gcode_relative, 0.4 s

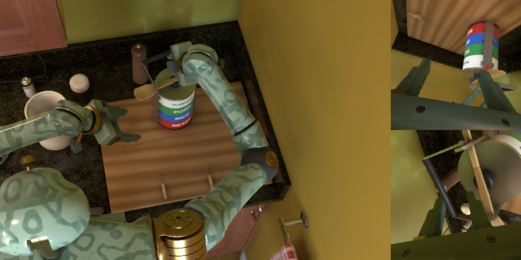R 583 -322 271, 57 21 -80, -80 -10 -59, 34. L 415 -172 261, 20 -67 -71, 96 28 0, 75. Base. Camera -253 -162 1489, 45 -13 -88, -18 -98 5

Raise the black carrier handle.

T1 G91 G1 X39.4 Y12.4 Z-7.6 A-6.3 B2.8 C5.1 S34.4
M100 (base) 0.0 0.1 0.0
